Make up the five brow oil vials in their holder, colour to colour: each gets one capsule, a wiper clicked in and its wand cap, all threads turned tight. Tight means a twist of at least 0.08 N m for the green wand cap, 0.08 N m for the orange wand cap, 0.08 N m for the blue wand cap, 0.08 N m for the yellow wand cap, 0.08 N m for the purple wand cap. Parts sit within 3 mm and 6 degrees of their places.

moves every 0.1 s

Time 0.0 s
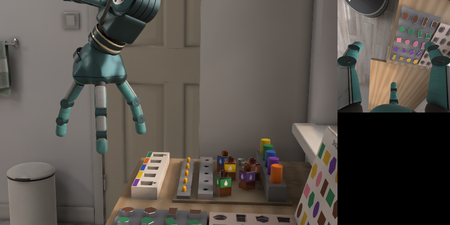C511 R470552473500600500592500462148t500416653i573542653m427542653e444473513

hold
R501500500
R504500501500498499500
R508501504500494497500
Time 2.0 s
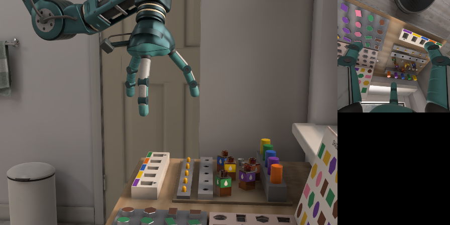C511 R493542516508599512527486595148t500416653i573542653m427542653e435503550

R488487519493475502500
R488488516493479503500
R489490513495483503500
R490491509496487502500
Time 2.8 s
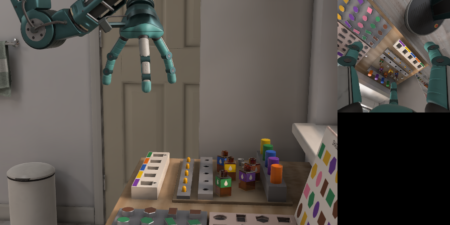C511 R485535525500600500484500599148t500416653i573542653m427542653e427509559

R500500500
hold
hold
R500498500t500505500i495497500m505497500
R500497500t500511500i491495500m509495500
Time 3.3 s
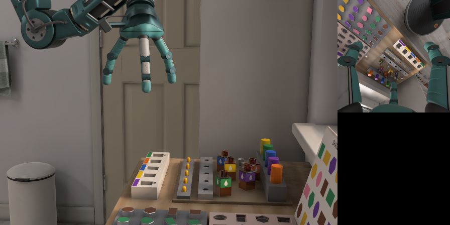C511 R485535525500600500484500599148t500416653i573542653m427542653e427509558

Rt500511500i490494500m510494500
Rt500509500i491495500m509495500
Rt500506500i491495500m509495500
Rt500505500i491495500m509495500
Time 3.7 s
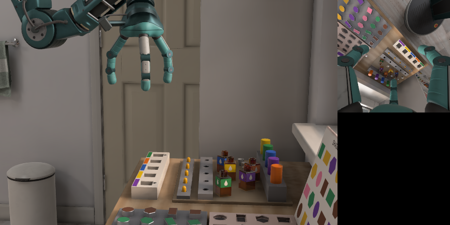C511 R485534525500600500484500599121t500430653i559534653m441534653e427508558

Rt500506500i491495500m509495500
Rt500507500i491495500m509495500 B501500502
Rt500508500i490494500m510494500 B508500512
Rt500508500i490494500m510494500 B518500530
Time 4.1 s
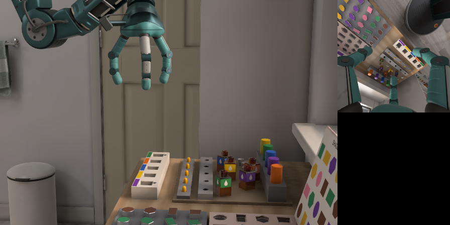C511 R487534526500600500483500599099t500438653i548528653m452528653e428508559

R503501500t500508500i490494500m510494500 B529501547
Rt500508500i490494500m510494500 B536502559
Rt500508500i490494500m510494500 B540502564
Rt500508500i489494500m511494500 B540502563
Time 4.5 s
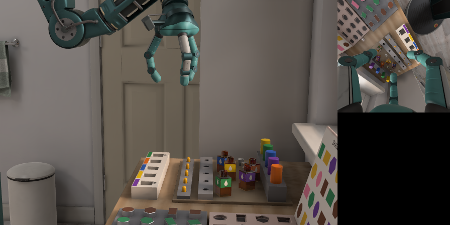C511 R508534540500600500467500595073t500448653i536521653m464521653e444508563

R499499502500499500500t500511500i489494500m511494500 B536502557
Rt500512500i489493500m511493500 B528501545
Rt500513500i493496500m507496500 B517501528
R496499499t500513499i495497499m506497499 B507500511
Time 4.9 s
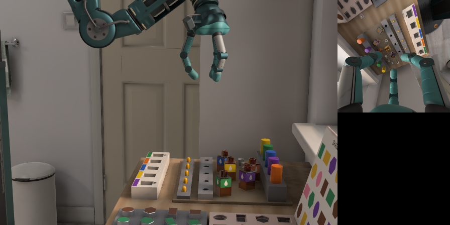C511 R524534556500600500454500589045t500462653i524514653m476514653e457508569

R496499497501501500500t500513499i496498499m504498499
Rt500505498i492495497m508495497
Rt500516493i475486487m524486487
Rt500503501i500500501m500500501
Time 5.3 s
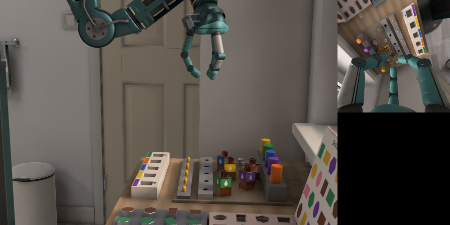C511 R523534555500600501454499589020t500476650i514508649m487508649e458508568

Rt500500502
Rt500496502i507504504m493504504
Rt500499501i506503502m494503502
R499499500
